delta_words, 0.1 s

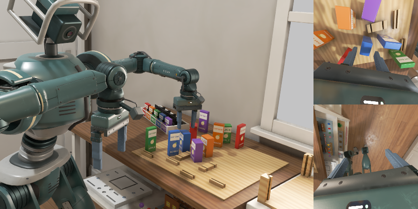R -101 404 866, 0 100 0, -39 0 -92, 110. L 146 526 1448, 0 100 0, -95 0 -30, 50. Base. Camera 647, 1 29 96, 100 -4 0

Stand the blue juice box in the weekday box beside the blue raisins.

R right 0 L down 25 tipaway 0 B500500500
